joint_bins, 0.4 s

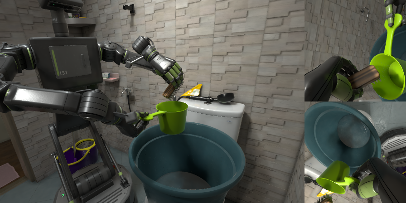R joints 78 16 -91 64 -48 59 -76, 513 104 905, -27 96 -3, 0 -3 -100, 4, tips 15 35 125, 21 53 126, 4 54 126, -13 48 122, -28 50 109. L joints 53 52 -41 129 32 -101 20, 482 285 990, 22 49 -84, -95 30 -7, 36, tips 14 -21 124, 21 -72 125, 4 -72 125, -12 -71 122, -27 -68 109. Torso joints 377. Camera 939 -212 1153, -73 60 -33, 65 76 -5

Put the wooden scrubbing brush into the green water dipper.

128 128 128 128 128 128 128 0 128 128 128 128 128 128 128 128 128 128 128 128 128 128 128 131 124 122 127 128 133 114 56 128 128 128 128 128 128 128 128 128 128 128 128 128 128 128 128
